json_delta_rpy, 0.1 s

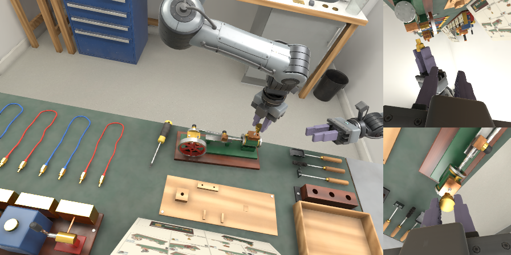R 319 -13 174, 1 8 -100, -69 -72 -7, 24. L 357 145 213, 22 -96 -18, 89 13 44, 30. Base. Camera 836 -283 768, -61 5 -79, -9 99 13

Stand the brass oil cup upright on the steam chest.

{"right": {"position": {"x": -0.7, "y": 0.0, "z": -1.3}, "rotation": {"roll": -1.1, "pitch": 0.0, "yaw": 1.3}, "grip": 0.00}}
